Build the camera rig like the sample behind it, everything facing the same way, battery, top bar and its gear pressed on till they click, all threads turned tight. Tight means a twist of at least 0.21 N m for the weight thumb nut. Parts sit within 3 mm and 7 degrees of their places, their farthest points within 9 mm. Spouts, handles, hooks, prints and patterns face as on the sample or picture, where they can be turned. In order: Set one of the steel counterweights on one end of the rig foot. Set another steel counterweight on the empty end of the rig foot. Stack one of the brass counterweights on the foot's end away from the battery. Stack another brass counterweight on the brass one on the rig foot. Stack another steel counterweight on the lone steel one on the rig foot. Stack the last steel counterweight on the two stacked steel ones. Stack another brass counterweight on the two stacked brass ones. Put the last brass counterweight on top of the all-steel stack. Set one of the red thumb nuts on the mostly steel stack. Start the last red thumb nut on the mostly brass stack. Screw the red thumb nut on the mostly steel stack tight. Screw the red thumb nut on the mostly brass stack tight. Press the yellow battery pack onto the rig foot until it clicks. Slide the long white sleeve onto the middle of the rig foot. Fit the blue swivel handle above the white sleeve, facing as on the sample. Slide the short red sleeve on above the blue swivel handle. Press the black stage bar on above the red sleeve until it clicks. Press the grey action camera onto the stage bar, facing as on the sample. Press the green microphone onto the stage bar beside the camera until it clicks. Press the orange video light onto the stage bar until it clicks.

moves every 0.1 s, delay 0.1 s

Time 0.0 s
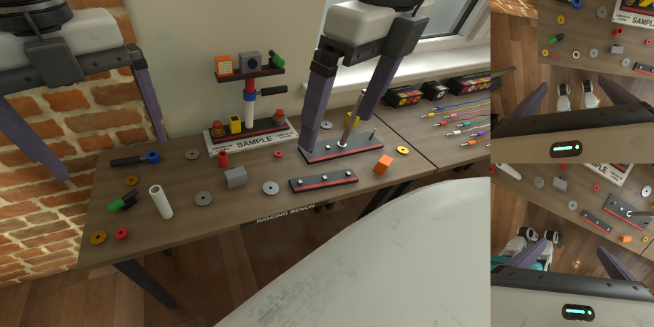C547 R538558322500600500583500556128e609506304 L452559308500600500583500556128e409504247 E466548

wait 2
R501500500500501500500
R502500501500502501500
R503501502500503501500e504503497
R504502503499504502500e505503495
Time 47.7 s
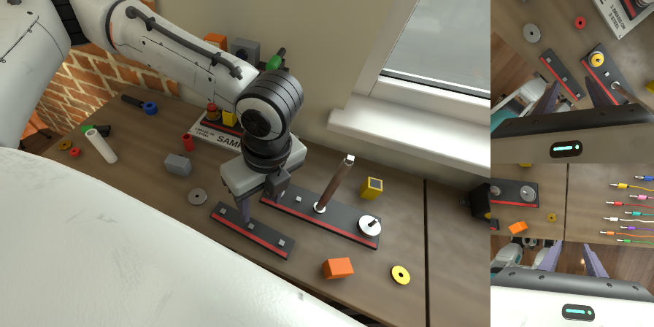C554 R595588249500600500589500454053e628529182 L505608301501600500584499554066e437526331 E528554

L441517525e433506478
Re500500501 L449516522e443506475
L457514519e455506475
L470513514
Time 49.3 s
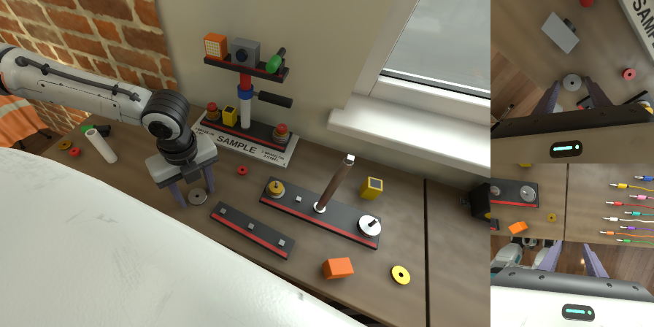C554 R595588249500600500589500454053e628529182 L470626315500600500584500554066e399534317 E528554

L500500500500500500460
L500500500
L500500500500500500460
L500500500500500500490
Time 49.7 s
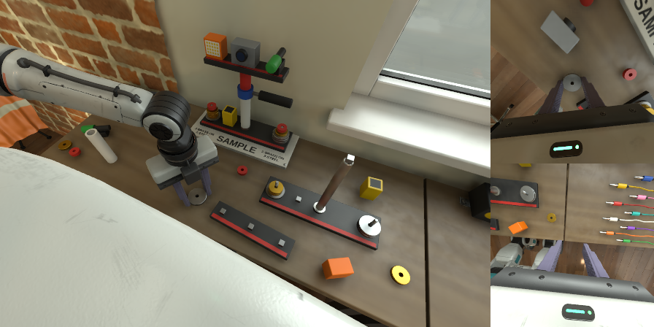C554 R595588249500600500589500454053e628529182 L470626315500600500584500554047e399534317 E528554

L501499500500500500490
L504493499500500500490
L511485497
L524479492
R500500500 L537477488e539489522
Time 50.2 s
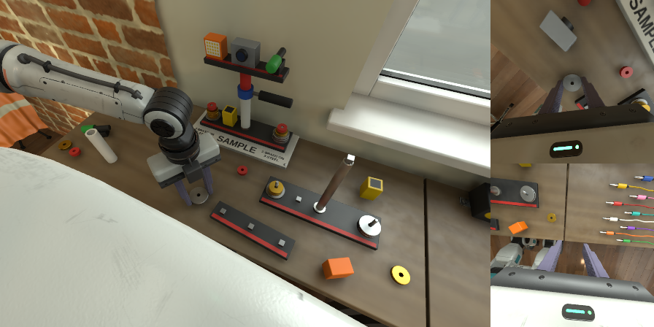C554 R595588249500600500589500454053e628529182 L472623315500600500584500554047e401533318 E528554

L548476485e552486526
L554477482e562488523
L556479480
L557480479
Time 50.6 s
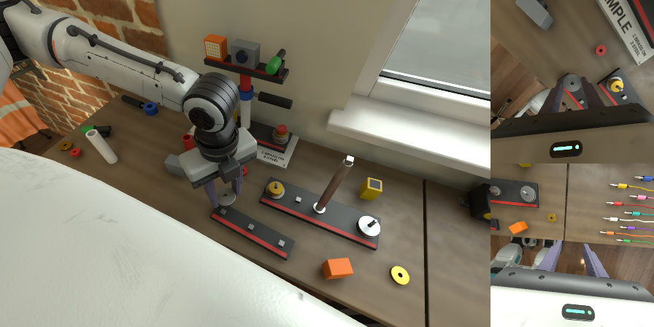C554 R595588249500600500589500454053e628529182 L492613308499600500584501554047e422528328 E528554

L557480478
L556482476e564491499
L557484477e563490493
L558488479
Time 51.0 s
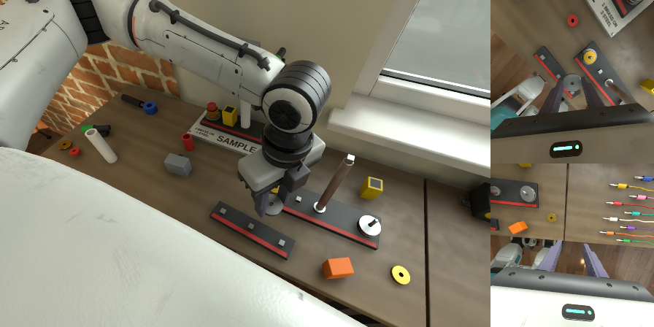C554 R595588249500600500589500454053e628529182 L517605299499600500584501554047e451525331 E528554

L560494484
L562500490
L562506498
L559511504
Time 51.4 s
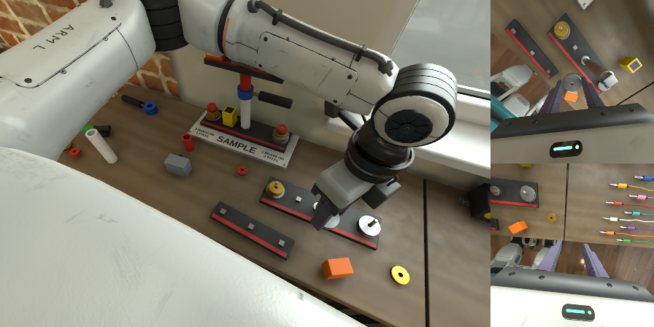C554 R595588249500600500589500454053e628529182 L543602291499600500584501554047e477525325 E528554

L551514507e538511476
L541515508e528509479
L528514508
L516512507
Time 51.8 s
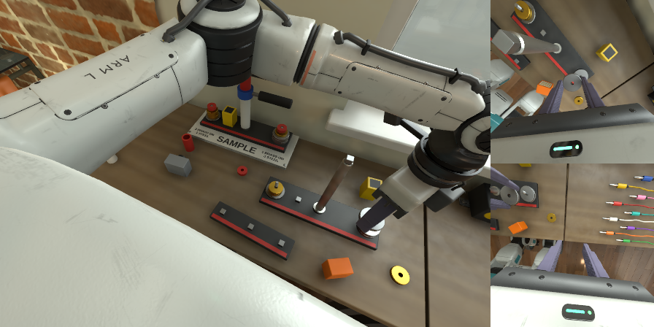C554 R595588249500600500589500454053e628529182 L566607293499600499584501554047e495529314 E528554

L507507505
L502503502
hold
hold
